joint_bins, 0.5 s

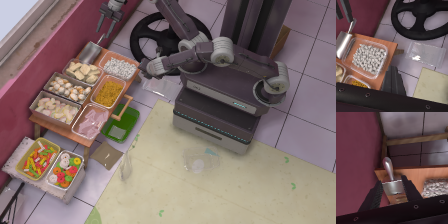R joints 111 52 73 39 60 43, 22 -681 286, 52 -20 -83, -1 97 -24, 46. L joints -67 54 68 43 46 44, 157 -379 305, -32 -47 -82, -16 88 -45, 0. Torso joints 9. Camera 1182 156 1835, -49 -19 -85, -43 90 4

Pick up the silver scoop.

123 138 123 128 121 131 88 128 128 128 128 128 128 0 128
